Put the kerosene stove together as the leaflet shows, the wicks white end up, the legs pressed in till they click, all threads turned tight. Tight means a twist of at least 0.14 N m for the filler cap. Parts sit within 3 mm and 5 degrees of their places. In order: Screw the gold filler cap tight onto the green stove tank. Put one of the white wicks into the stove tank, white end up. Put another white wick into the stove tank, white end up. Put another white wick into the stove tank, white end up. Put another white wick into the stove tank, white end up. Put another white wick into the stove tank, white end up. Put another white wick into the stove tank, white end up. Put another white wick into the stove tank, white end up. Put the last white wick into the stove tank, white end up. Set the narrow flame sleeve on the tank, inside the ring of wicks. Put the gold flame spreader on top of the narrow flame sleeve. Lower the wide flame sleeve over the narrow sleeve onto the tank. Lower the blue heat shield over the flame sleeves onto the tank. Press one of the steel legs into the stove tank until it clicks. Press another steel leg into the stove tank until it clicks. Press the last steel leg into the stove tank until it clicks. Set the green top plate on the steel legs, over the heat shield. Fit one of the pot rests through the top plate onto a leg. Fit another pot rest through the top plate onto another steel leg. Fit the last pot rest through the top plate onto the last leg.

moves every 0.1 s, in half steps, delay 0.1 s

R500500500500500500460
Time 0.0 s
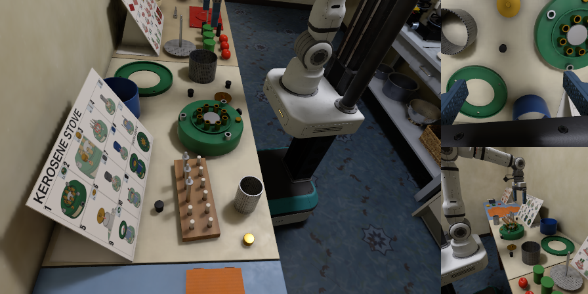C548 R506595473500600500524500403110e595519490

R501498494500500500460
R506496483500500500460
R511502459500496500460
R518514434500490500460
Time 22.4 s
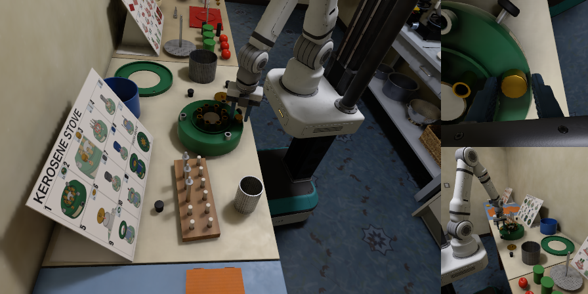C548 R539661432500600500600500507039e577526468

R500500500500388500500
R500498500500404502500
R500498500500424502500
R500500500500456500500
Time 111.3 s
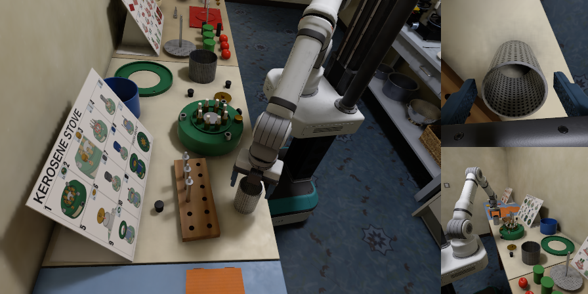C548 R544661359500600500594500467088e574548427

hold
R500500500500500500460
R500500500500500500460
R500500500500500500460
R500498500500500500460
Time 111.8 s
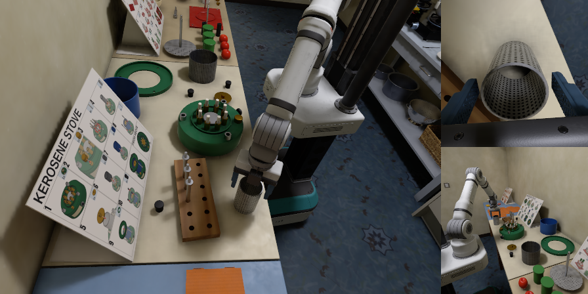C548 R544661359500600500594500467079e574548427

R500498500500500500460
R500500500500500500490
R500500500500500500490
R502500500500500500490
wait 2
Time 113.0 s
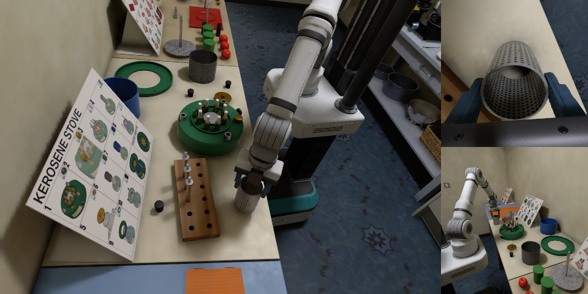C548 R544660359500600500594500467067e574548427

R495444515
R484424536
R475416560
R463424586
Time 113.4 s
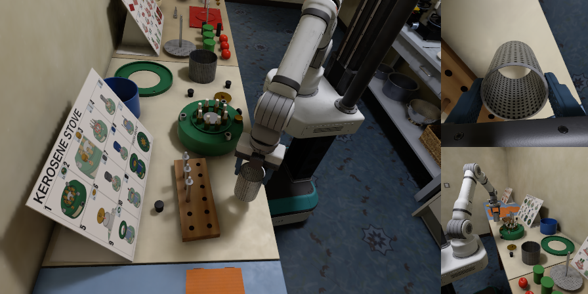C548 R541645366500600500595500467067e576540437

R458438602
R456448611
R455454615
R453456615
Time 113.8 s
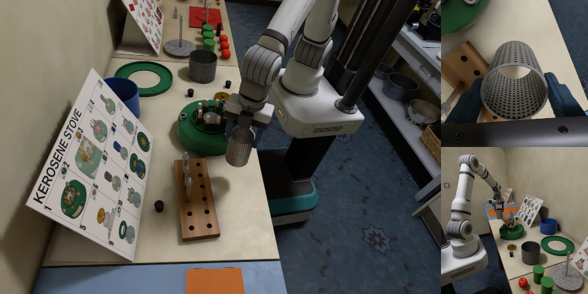C548 R534635385501600500594499467067e577532450

R453458615502502500500
R453458615
R453460615
R454466609
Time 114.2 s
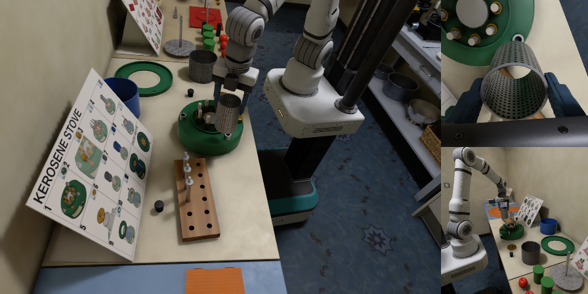C548 R524626409501600500594499467067e580525466

R459478598
R467500579
R477516559
R487524532
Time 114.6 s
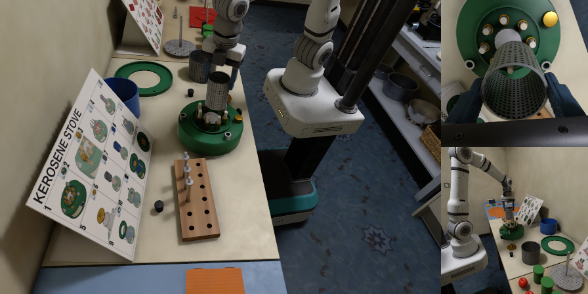C548 R516624427501600500594499466067e582523476

R493520513
R499512504500500500500
R500504500
R500500500
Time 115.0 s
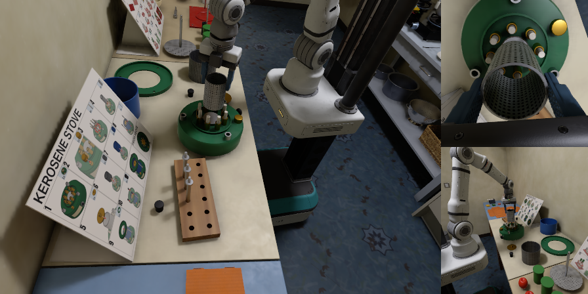C548 R515627430501600500594499466067e581523476

hold
hold
hold
R502508500
R502518500
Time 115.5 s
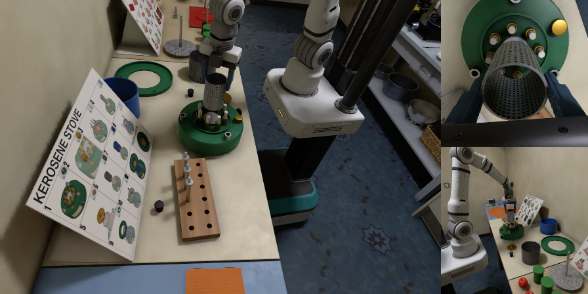C548 R515627430500600500594499466067e581523476

R502530502
R500538502
R502546500
R502546500
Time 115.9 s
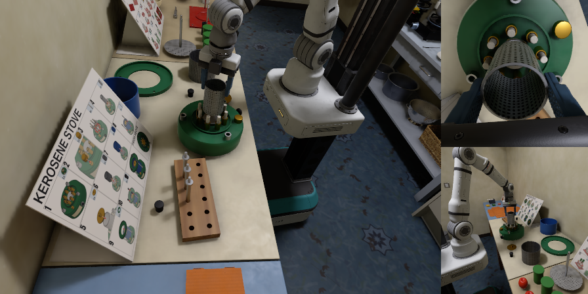C548 R515636430501600500594499466067e577524474

R500536500
R500524500
R500518500
R500518500
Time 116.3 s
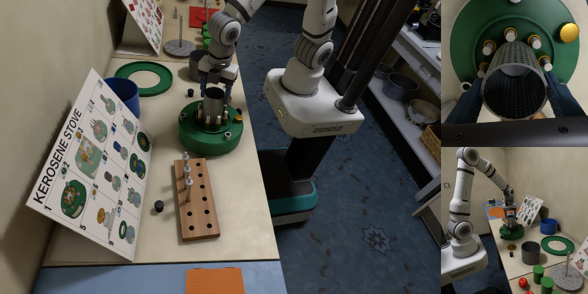C548 R515641430501600500594499466067e575525472

R500518500
R502516500
R502510500
hold
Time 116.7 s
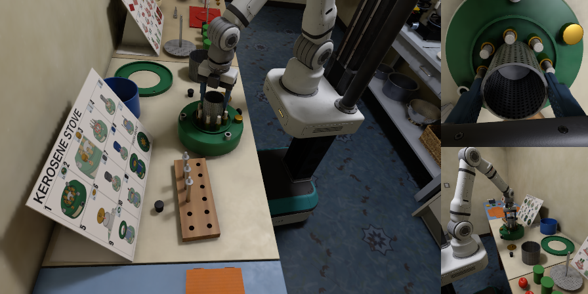C548 R515645430501600500594500466067e573526471

hold
hold
R500500500500500500512
hold
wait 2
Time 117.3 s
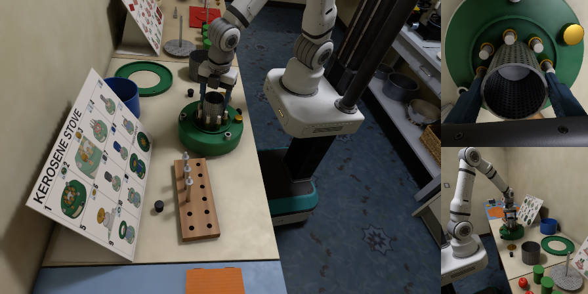C548 R515645430500600500594500466078e572526471

hold
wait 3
R500488500
R500476500
R500464500
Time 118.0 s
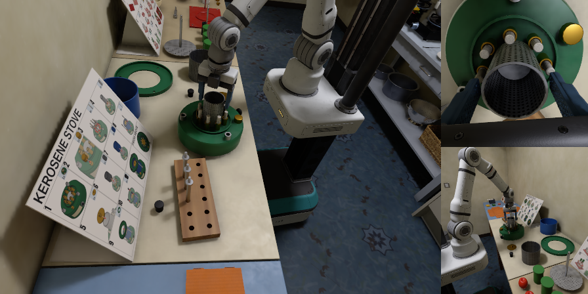C548 R515643430500600500594500466079e574526471

R500460502500500500460
R500458508500500500460
R504460519500502500460
R512472548500508500460
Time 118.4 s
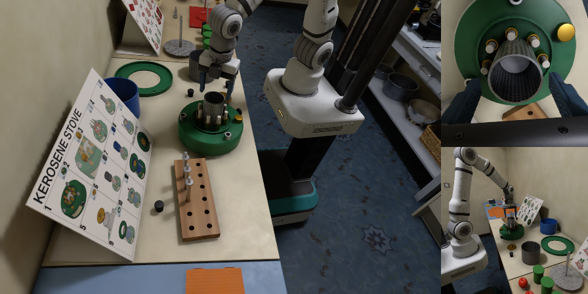C548 R516635432500600500594500466068e578524475

R518488577500516498464
R523508603500526500500
R527524614500534500500
R530534619500538500500
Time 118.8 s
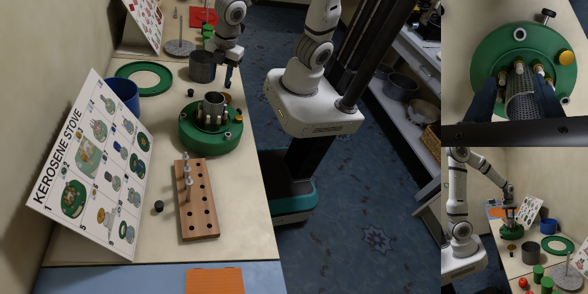C548 R520636451500600499587499451033e586521484

R528540618502538500500
R526556610502538498500
R524572597502534498500
R519584574502522500500
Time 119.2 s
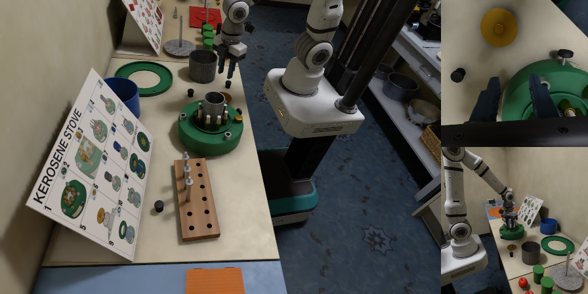C548 R525647474501600499571499429032e586521488

R514588550
R507580526
R503566513
R501544504
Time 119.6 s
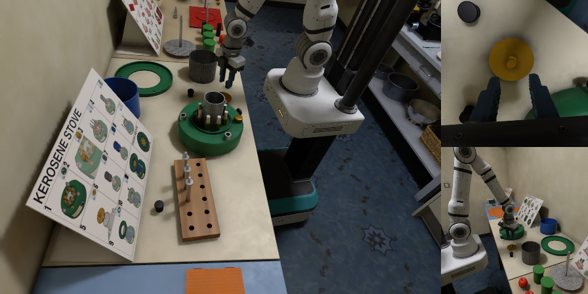C548 R527663481501600500568499427032e572524487

R502526502
R500512500
hold
hold
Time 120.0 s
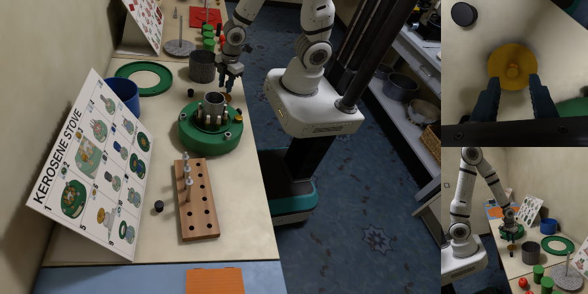C548 R527667481500600500568500427032e568525487

hold
R500510502
R500522502
R499538504
R499544504
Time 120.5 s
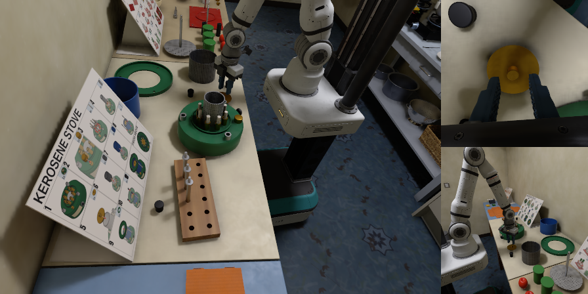C548 R527671481500600500568500427032e563527486

R500538502
R500524500
R500510500
hold
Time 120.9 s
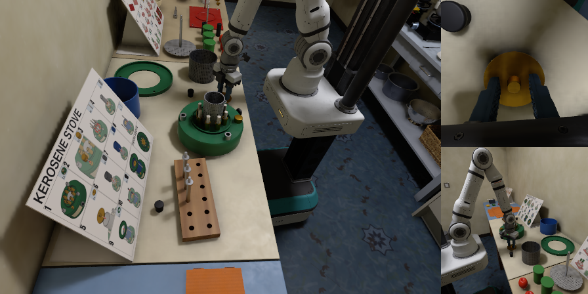C548 R527677481500600500568500427032e557531486

R500500500
R500500500498500500468
hold
hold
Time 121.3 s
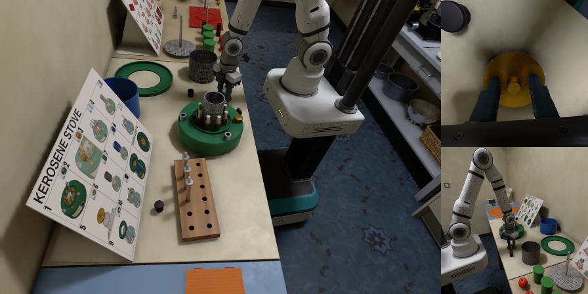C548 R527677482500600499568499427032e556531486

hold
hold
hold
hold
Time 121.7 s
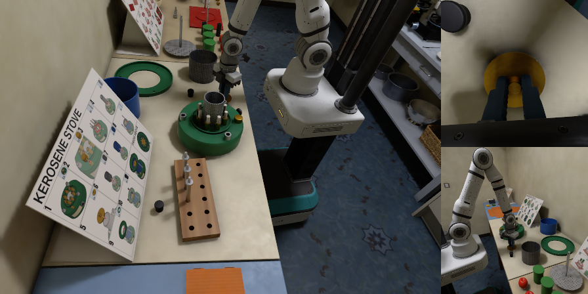C548 R527677481500600499568499427014e556531486

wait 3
R500488500
R500472500
R500446500
R500422498
R496396489
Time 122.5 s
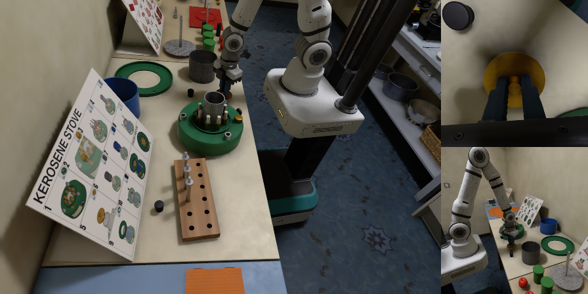C548 R527669481500600499568499427014e568525487

R493384474
R488386450
R482398429500502498500
R476414409500504498500
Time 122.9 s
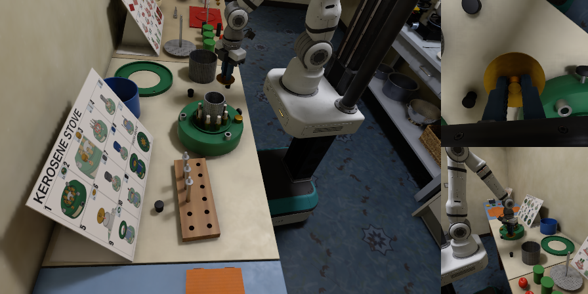C548 R526649476500600499568499427014e586521488

R473428394500504500500
R473440384500504500500
R472446382498504500500
R473456388498504500500
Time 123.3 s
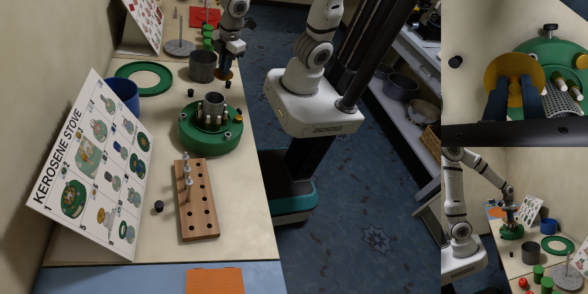C548 R520631453500600501566500425014e588520485

R477468397
R481492414498502500500
R485510436
R489520463
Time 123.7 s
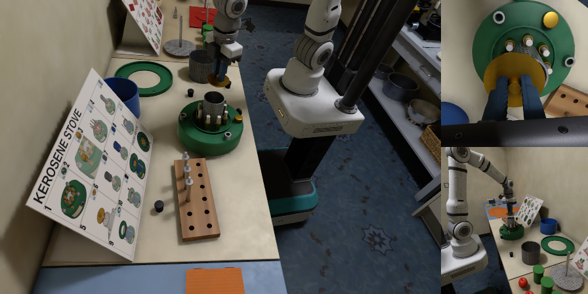C548 R517626435500600500565500424014e584522479

R497520485
R500512498
R500504500
hold
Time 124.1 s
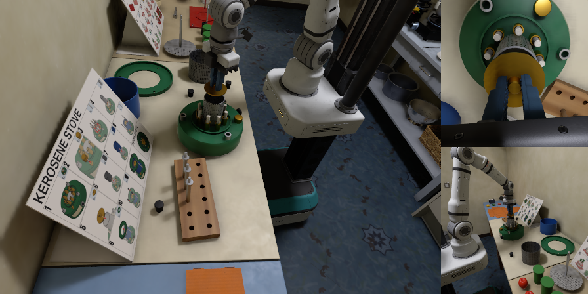C548 R515630430501600499564499424014e580523476

hold
R500508500501500496500
R502518500
R500524500503500497500
R502524500
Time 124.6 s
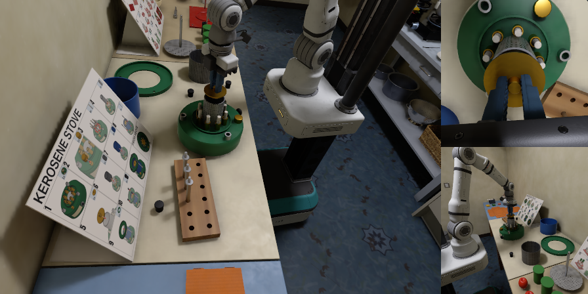C548 R515633430503600500564499423014e578524474

R502520500
R500518500
R500516500
R500514500
